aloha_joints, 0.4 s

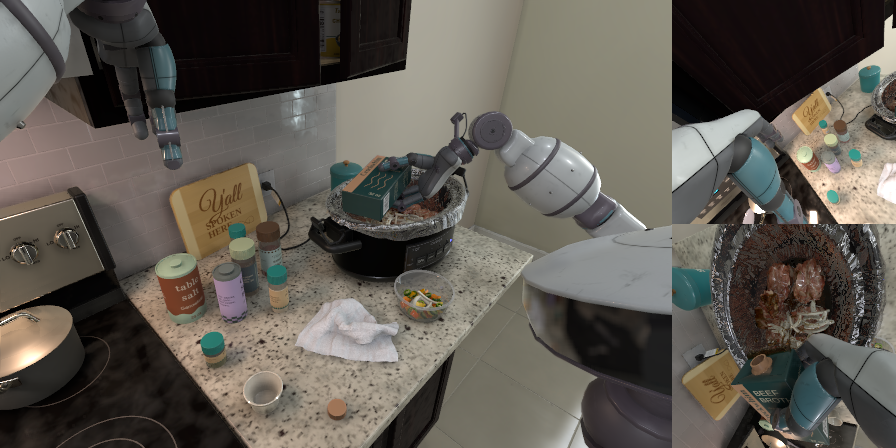R joints 91 61 -33 105 102 -74 154, 771 -253 251, 46 88 -5, 3 -7 -100, 51, tips 21 23 153, 30 93 155, 6 94 155. L joints 155 51 -77 103 -90 101 -128, 657 224 467, 0 0 -100, -100 0 0, 119, tips 21 14 152, 30 -130 154, 6 -130 154. Torso joints 366. Camera 136 278 620, 73 -45 -51, -52 -85 0
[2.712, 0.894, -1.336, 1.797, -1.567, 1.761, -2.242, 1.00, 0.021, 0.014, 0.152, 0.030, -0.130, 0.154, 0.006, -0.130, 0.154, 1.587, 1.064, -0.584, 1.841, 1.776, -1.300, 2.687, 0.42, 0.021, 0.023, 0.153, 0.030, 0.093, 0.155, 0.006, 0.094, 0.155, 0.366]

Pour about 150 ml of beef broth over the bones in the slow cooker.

[2.712, 0.895, -1.335, 1.798, -1.567, 1.761, -2.242, 1.00, 0.021, 0.014, 0.152, 0.030, -0.130, 0.154, 0.006, -0.130, 0.154, 1.587, 1.065, -0.583, 1.842, 1.779, -1.298, 2.688, 0.30, 0.024, 0.050, 0.147, 0.030, 0.073, 0.150, 0.006, 0.082, 0.151, 0.366]
